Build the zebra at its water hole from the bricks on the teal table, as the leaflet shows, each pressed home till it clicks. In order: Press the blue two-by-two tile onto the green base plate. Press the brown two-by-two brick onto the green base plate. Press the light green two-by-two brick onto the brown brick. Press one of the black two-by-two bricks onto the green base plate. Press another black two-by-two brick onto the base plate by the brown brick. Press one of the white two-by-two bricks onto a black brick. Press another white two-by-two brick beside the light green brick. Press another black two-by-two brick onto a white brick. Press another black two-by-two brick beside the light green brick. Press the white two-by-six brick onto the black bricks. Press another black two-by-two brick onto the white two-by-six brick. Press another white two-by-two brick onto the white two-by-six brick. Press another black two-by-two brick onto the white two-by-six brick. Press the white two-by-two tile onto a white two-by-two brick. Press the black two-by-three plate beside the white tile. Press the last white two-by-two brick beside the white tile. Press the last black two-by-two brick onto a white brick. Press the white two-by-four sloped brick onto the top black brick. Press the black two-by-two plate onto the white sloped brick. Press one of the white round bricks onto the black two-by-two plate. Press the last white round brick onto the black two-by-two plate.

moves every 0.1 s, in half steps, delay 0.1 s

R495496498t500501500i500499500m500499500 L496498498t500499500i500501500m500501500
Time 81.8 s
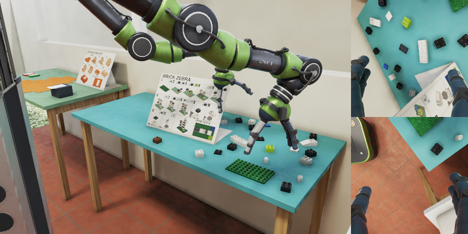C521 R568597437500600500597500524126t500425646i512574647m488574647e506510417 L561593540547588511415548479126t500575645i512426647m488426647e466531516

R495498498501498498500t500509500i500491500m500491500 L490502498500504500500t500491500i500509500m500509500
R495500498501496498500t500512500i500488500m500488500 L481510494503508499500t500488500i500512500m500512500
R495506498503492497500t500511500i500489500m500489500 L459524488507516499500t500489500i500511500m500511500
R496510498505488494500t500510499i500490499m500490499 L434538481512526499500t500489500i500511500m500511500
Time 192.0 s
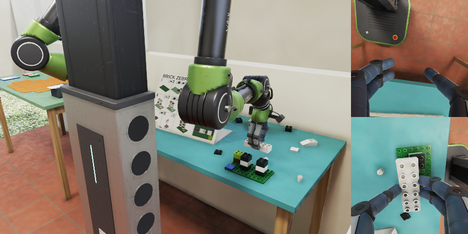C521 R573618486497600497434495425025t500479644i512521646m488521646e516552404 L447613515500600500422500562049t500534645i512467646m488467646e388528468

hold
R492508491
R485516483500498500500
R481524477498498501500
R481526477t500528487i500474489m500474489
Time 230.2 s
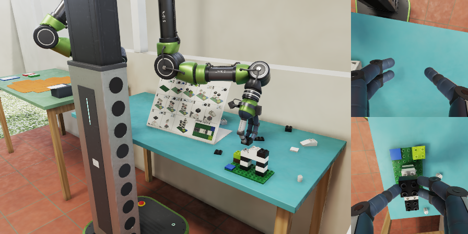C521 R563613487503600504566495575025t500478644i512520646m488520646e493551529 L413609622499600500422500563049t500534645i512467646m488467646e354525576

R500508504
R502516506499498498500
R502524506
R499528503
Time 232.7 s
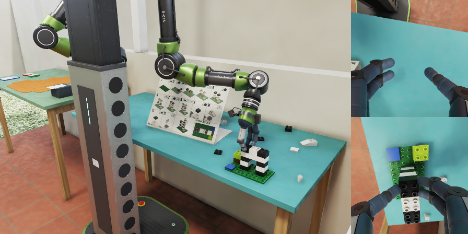C521 R564621487504600503566495575025t500478643i512520646m488520646e494551529 L413609622500600500422500563049t500534645i512467646m488467646e354525576

R498502501
hold
hold
R498500501t500515495i500488496m500487496
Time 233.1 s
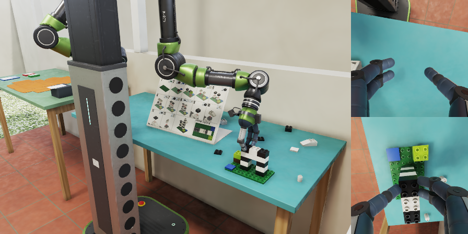C521 R564621487504600503565495575025t500478643i512520646m488520646e494551529 L413609622500600500422500563049t500534645i512467646m488467646e354525576

Rt500499500i500499500m500499500
R500500500t500498500i500501500m500501500
R500498500t500498500i500502500m500502500
R500488500t500497500i500503500m500503500
R500476500t500495501i500507500m500507500 L500500500
R500462500t500493501
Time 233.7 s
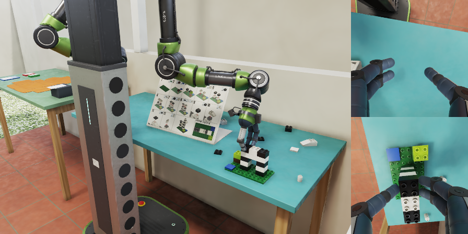C521 R564620487504600503565495575031t500475644i512523646m488523646e494551529 L413609622499600500422500563049t500534645i512467646m488467646e354525576

R502454503500498500500t500496501m500505500
R523456514498484501500
R548464531498468501500
R578482548498448501500
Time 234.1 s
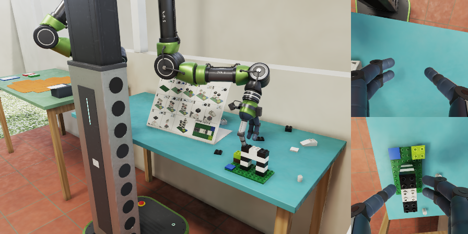C521 R565613488504600503564495577043t500469645i512529646m488529646e493551529 L413609622499600500422500563049t500534645i512467646m488467646e354525576

R596496558498436501500
R603510562498428501500
R604514564500426500500
R601518562500424500500
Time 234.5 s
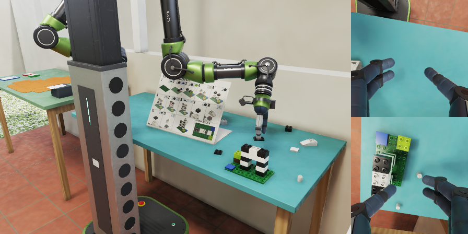C521 R579612496502600502534497594043t500469645i512529646m488529646e500551528 L413609622499600500422500563049t500534645i512467646m488467646e354525576

R598518561500424500500
R595520560499424498500
R595522560499426498500
R595526560499426498500
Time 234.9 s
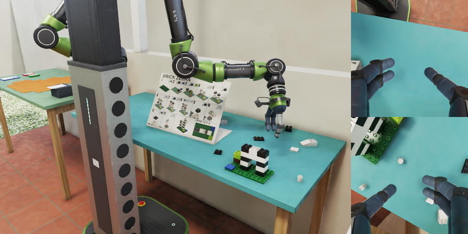C521 R596615507499600502490498599043t500469645i512529646m488529646e509550528 L414609622499600500422500563049t500534645i512467646m488467646e354525576

R597530559499424498500
R597538559498424497500
R596544558500426496500
R583556552500432496500
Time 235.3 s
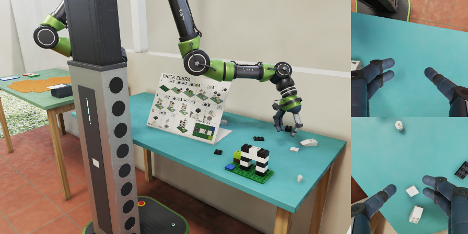C521 R611619516498600501453498588043t500469645i512529646m488529646e520548529 L414609622499600500422500563049t500534645i512467646m488467646e354525576

R566562541501442497500
R539558525501456497500
R520546513501470497500
R505528504501484497500
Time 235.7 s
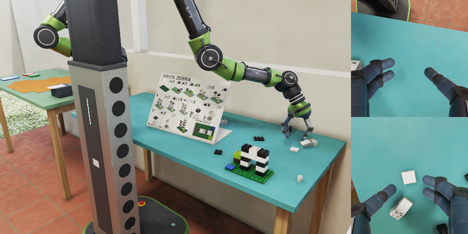C521 R626630525499600500421499562043t500469645i512529646m488529646e531544531 L414609622499600500422500563049t500534645i512467646m488467646e354525576

hold
R499502498
hold
hold
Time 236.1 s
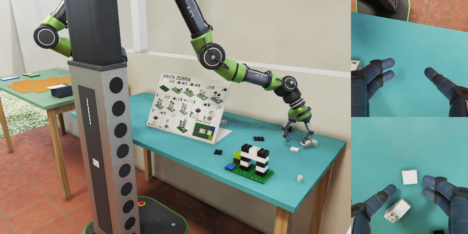C521 R626634525500600500417500556043t500469645i512529646m488529646e533543531 L414609622499600500422500563049t500534645i512467646m488467646e354525576

hold
R499512498t500504500i500496500m500495500
R499526498
R499542498
R498546501t500504500i500496500m500495500
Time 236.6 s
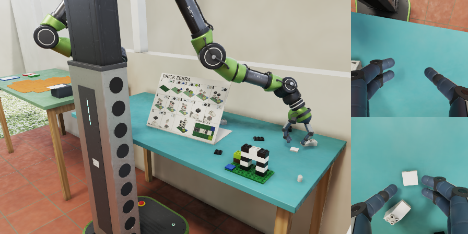C521 R626636525500600500417500556037t500472645i512527646m488526646e534542531 L414609622499600500422500563049t500534645i512467646m488467646e354525576

R498536501i500496500m500495500
R498518501t500504500i500496500
Rt500504500i500496500m500495500
Ri500496500m500495500
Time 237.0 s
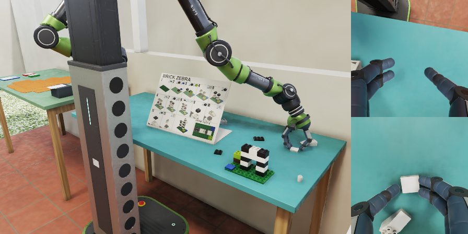C521 R627642525500600500417500556029t500476645i512523646m488521646e539540531 L414609622499600500422500563049t500534645i512467646m488467646e354525576

Rt500504500i500496500
Ri500496500m500495500
Rt500504500i500496500m500495500
Rt500504501i500496501m500495500
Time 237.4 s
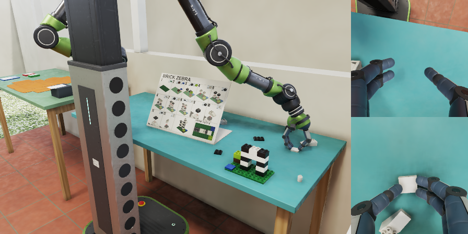C521 R626642525500600500417500556021t500480645i512519646m488517646e539540531 L414609622499600500422500563049t500534645i512467646m488467646e354525576

Ri500496501m500495500
Rt500504500i500496500m500494499
Rt500500499i500494500m500499500
Rt500500499i500497499m500499499
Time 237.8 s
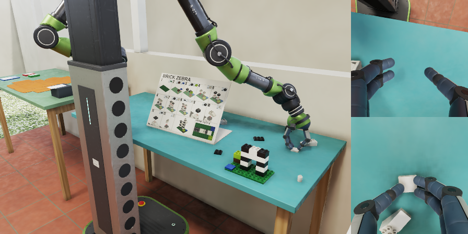C521 R626642525500600500417500556015t500483646i512515647m488514647e539540531 L413609622499600500422500563049t500534645i512467646m488467646e354525576

Rt500514495i500489496m500489496
Rt500526488i500481491m500480491
Rt500533481i500475487m500474487
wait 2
R499498498
R497494499
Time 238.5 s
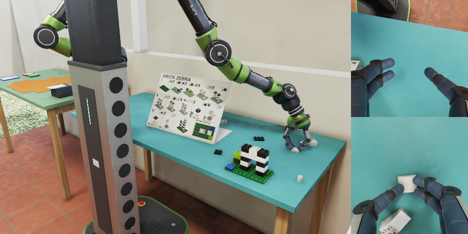C521 R626642525500600500417500556014t500482645i512514647m488514647e539540531 L414609622499600500422500563049t500534645i512467646m488467646e354525576

R499486498
R500474500
R495454496
R486436492
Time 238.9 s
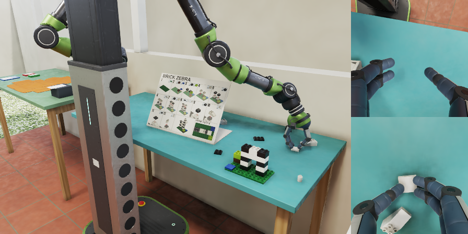C521 R627640525500600500417500556014t500483645i512514647m488514647e537541531 L414609622499600500422500563049t500534645i512467646m488467646e354525576

R467420478501502502500
R448414462501504502500
R430418445501506502500
R417428437501506502500
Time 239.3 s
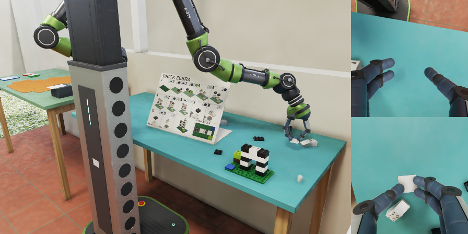C521 R623628522500600500418500557014t500483645i512514647m488514647e526546530 L414609622499600500422500563049t500534645i512467646m488467646e354525576

R408440430501506502500
R403450426501506502500
R402456425501508502500
R401460423501508502500
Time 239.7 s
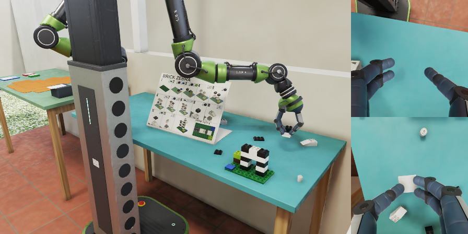C521 R610618512500600501420499559014t500483645i512514647m488514647e509550528 L414609622499600500422500563049t500534645i512467646m488467646e354525576

R400464424
R400468424499506503500
R400472424499506503500
R401474423499506503500
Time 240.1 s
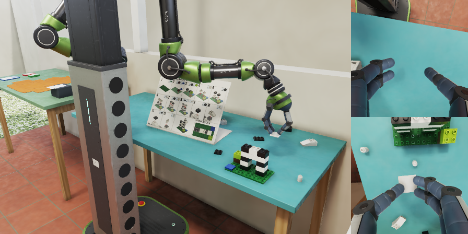C521 R591610498499600502422498563014t500483645i512514647m488514647e494551529 L414609622499600500422500563049t500534645i512467646m488467646e354525576

R407482428501506502500
R417490436
R439504453501504502500
R460512471
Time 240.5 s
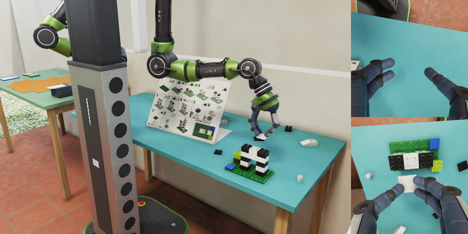C521 R577607486499600503424497565014t500483645i512514647m488514647e485551533 L413609622499600500422500563049t500534645i512467646m488467646e354525576

R481514486
hold
R499502498498500501500
hold
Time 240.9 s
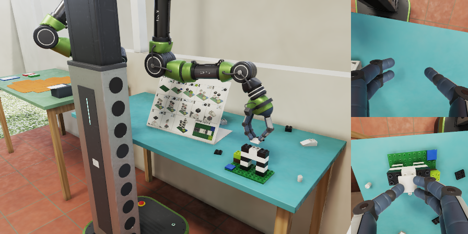C521 R570609481498600503425496566014t500483645i512514647m488514647e484551535 L413609622500600500422500563049t500534645i512467646m488467646e354525576

hold
hold
R498514504
R497526507
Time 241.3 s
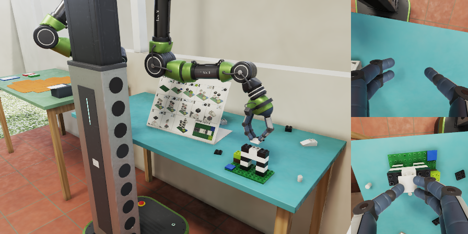C521 R570609481498600502425497566014t500483645i512514647m488514647e484551535 L413609622499600500422500563049t500534645i512467646m488467646e354525576

R497534507500498500500
R499530506
R501522502
R500516500
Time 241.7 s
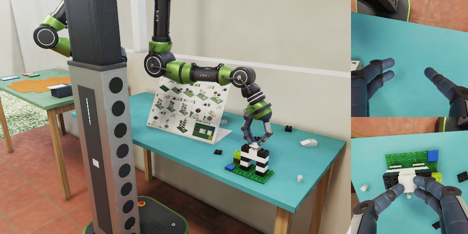C521 R569614482497600502425496566014t500483645i512514647m488514647e483551535 L413609622499600500422500563049t500534645i512467646m488467646e354525576

R500510500
hold
hold
R500506500
R500510500
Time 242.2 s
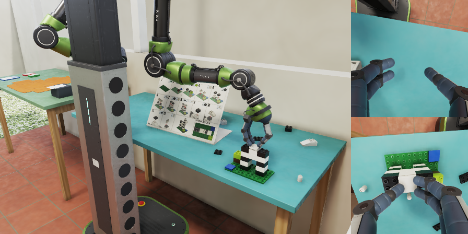C521 R570615482498600502425497566014t500483645i512515647m488514647e483551535 L413609622500600500422500563049t500534645i512467646m488467646e354525576

R500512500
R498516501
R498518501
R498518501
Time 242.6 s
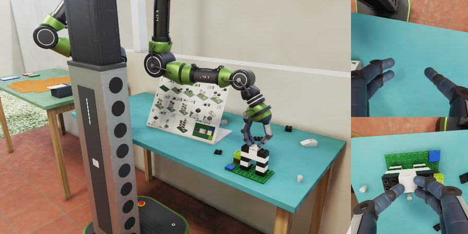C521 R570616482498600502425497566014t500483645i512515647m488515648e483551535 L413609622500600500422500563049t500534645i512467646m488467646e354525576

R498516501
hold
R498510501
R498504501
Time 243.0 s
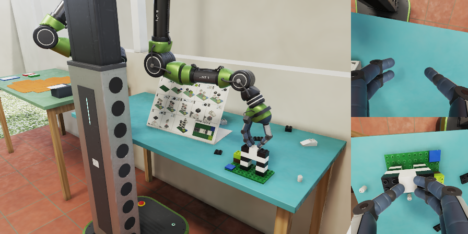C521 R570616482498600502425497566014t500483645i512515647m488515647e484551535 L413609622500600500422500563049t500534645i512467646m488467646e354525576

R498502501
hold
hold
hold
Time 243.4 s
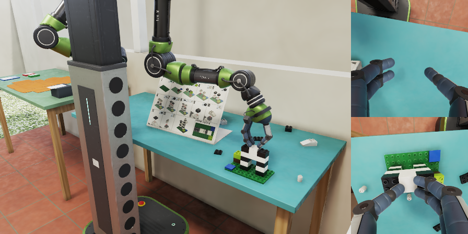C521 R570616482498600502425497566014t500483645i512515647m488515648e483551535 L413609622500600500422500563049t500534645i512467646m488467646e354525576

Rt500528485i500477488m500476488
R500500500t500512494i500491495m500491495
Rt500493500i500508499m500508499
R500498500t500486501i500515499m500515499
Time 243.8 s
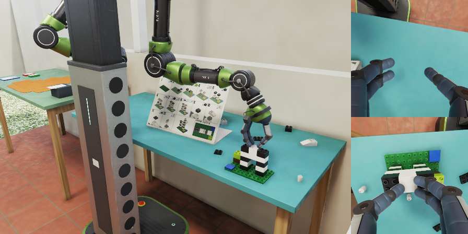C521 R569616482498600503425497566015t500484644i512515647m488515647e483551535 L413609622500600500422500563049t500534645i512467646m488467646e354525576

R500488500t500483502i500516500m500517500
R500476500t500489501i500511500m500511500
R500462500t500496500i500504500m500504500
R502452506500502500500
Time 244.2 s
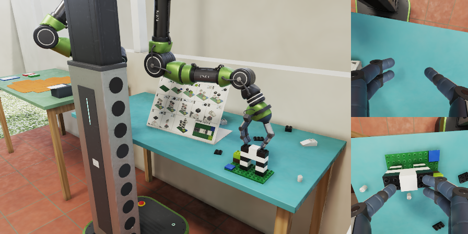C521 R569614482498600502425497566045t500468646i512530646m488530647e483551535 L413609622499600500422500563049t500534645i512467646m488467646e354525576

R508456528500510500500t500501500m500499500
R518466555500518500500
R529484586500528500500
R535500608499536498500
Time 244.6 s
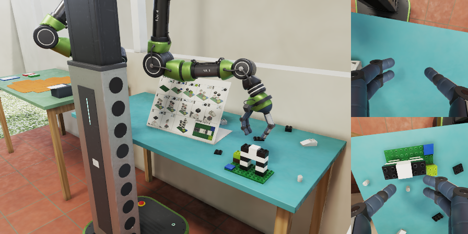C521 R571607488498600502429497570044t500469645i512530646m488530647e482550535 L413609622499600500422500563049t500534645i512467646m488467646e354525576

R540512619499540498500
R542520622499542498500
R541522621499544498500
R540526619500546500500
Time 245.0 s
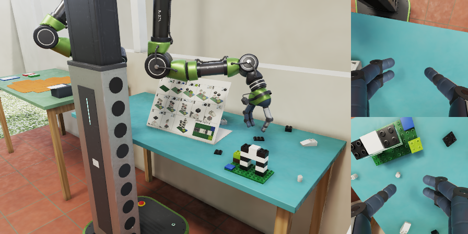C521 R577608505499600502444498583044t500469645i512530646m488530647e483551530 L413609622500600500422500563049t500534645i512467646m488467646e354525576

R539528617500546500500
R539530617502546499500
R539534617500546500500
R539538617500546500500
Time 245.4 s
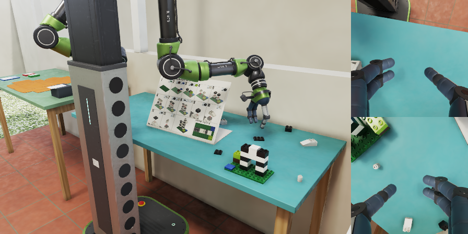C521 R584613525500600501469499595044t500469645i512530646m488530647e493551529 L413609622499600500422500563049t500534645i512467646m488467646e354525576

R538546616500544500500
R536554610500542500500
R530566592500538500500
R523570570500534500500
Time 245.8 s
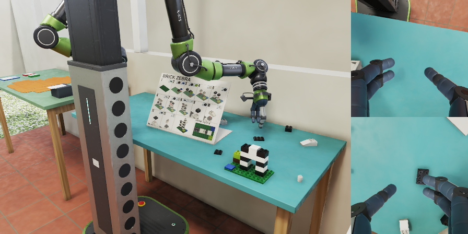C521 R590621545500600500495500600044t500469645i512530646m488530647e509550534 L414609622499600500422500563049t500534645i512467646m488467646e354525576

R513564544500524500500
R506548520502516499500
R500528507502508499500
hold
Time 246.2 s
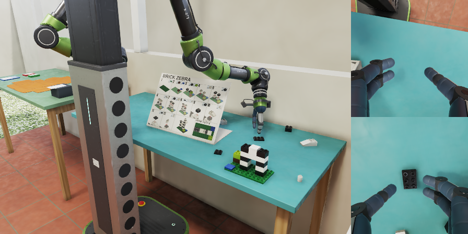C521 R594633555500600499512501599044t500469645i512530646m488530647e521547540 L414609622499600500422500563049t500534645i512467646m488467646e354525576

hold
hold
hold
R500512496t500505500i500495500m500495500
R500526496
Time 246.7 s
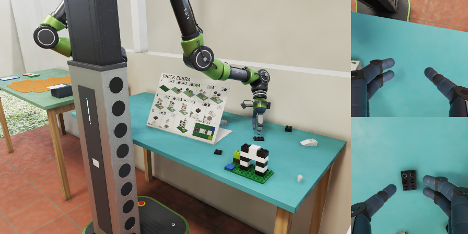C521 R593634555501600500513500599044t500469645i512530646m488530647e522546541 L414609622499600500422500563049t500534645i512467646m488467646e354525576

R500538496t500505500m500495500
R499540498t500505500i500496500m500495500
R499528498t500505500i500496500m500495500
Rt500505500i500496500m500495500
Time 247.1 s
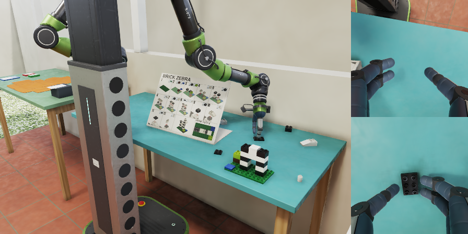C521 R594639554500600500512500599033t500475645i512525646m488524647e524546542 L414609622499600500422500563049t500534645i512467646m488467646e354525576

Rt500505500i500496500m500495500
Rt500505500i500496500m500495500
Rt500505500i500496500m500495500
Rt500505500i500496500m500495500
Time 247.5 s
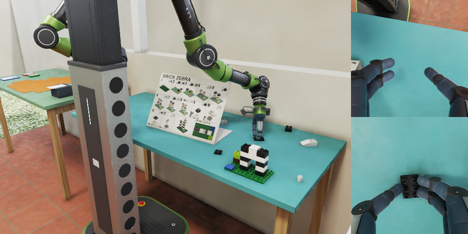C521 R593641554501600500513500599021t500481645i512521646m488518647e525545542 L414609622499600500422500563049t500534645i512467646m488467646e354525576

Rt500505500i500496500m500495500
Rt500505500i500496500m500495500
Rt500505500i500496500m500495500
Rt500505500i500496500m500495500
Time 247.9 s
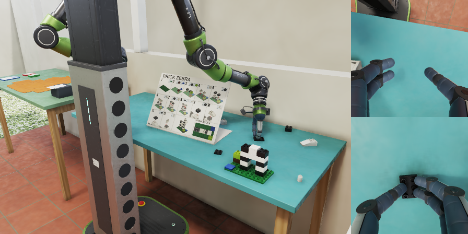C521 R593641554501600500513500599012t500486645i512517646m488514647e525545542 L414609622499600500422500563049t500534645i512467646m488467646e354525576

Rt500500499i500496500m500499499
Rt500500499i500496500m500499499
Rt500505498i500499499m500496498
Rt500511496i500495498m500492497
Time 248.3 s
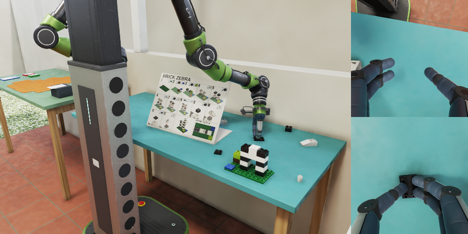C521 R593641554501600500513500599008t500487646i512513647m488513647e525545542 L414609622499600500422500563049t500534645i512467646m488467646e354525576

Rt500516493i500491496m500488495
Rt500518492i500490496m500486495
hold
hold
